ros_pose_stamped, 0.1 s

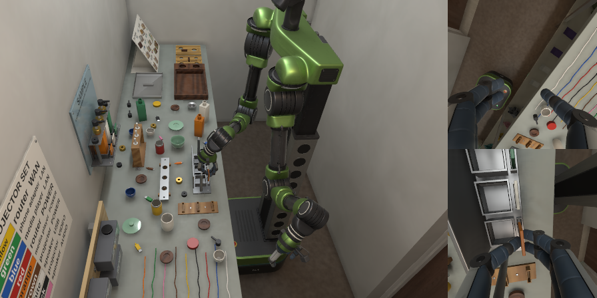R 331 112 81, -9 1 -100, -100 1 9, 0, tips 0 -8 144, 12 7 146, -12 7 146. L 120 659 219, 0 0 -100, 91 42 0, 59, tips 0 39 145, 12 -38 147, -12 -38 147. Base. Camera 465 1187 1288, -13 -71 -69, -99 12 7
right_pose: {position: {x: 0.3309, y: 0.1121, z: 0.0809}, orientation: {x: 0.702, y: -0.711, z: -0.035, w: 0.029}}
right_gripper: {position: 0.0000}
right_thumb: {thumb_x: 0.0000, thumb_y: -0.0081, thumb_z: 0.1441}
right_index: {index_x: 0.0115, index_y: 0.0071, index_z: 0.1463}
right_middle: {middle_x: -0.0115, middle_y: 0.0072, middle_z: 0.1464}
left_pose: {position: {x: 0.1196, y: 0.6589, z: 0.2186}, orientation: {x: 0.538, y: 0.843, z: -0.001, w: 0.001}}
left_gripper: {position: 0.0593}
left_thumb: {thumb_x: 0.0000, thumb_y: 0.0387, thumb_z: 0.1454}
left_index: {index_x: 0.0115, index_y: -0.0377, index_z: 0.1468}
left_middle: {middle_x: -0.0115, middle_y: -0.0377, middle_z: 0.1468}
base: {forward: 0.0000, left: 0.0000, turn_left: 0.000}

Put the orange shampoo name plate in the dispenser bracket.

right_pose: {position: {x: 0.3311, y: 0.1111, z: 0.0747}, orientation: {x: 0.702, y: -0.711, z: -0.033, w: 0.029}}
right_thumb: {thumb_x: 0.0000, thumb_y: 0.0199, thumb_z: 0.1270}
right_index: {index_x: 0.0115, index_y: -0.0178, index_z: 0.1314}
right_middle: {middle_x: -0.0115, middle_y: -0.0186, middle_z: 0.1315}
left_pose: {position: {x: 0.1195, y: 0.6587, z: 0.2188}, orientation: {x: 0.538, y: 0.843, z: -0.001, w: 0.001}}
left_gripper: {position: 0.0594}
left_thumb: {thumb_x: 0.0000, thumb_y: 0.0390, thumb_z: 0.1454}
left_index: {index_x: 0.0115, index_y: -0.0380, index_z: 0.1468}
left_middle: {middle_x: -0.0115, middle_y: -0.0380, middle_z: 0.1468}
base: {forward: -0.0001, left: 0.0000, turn_left: 0.000}
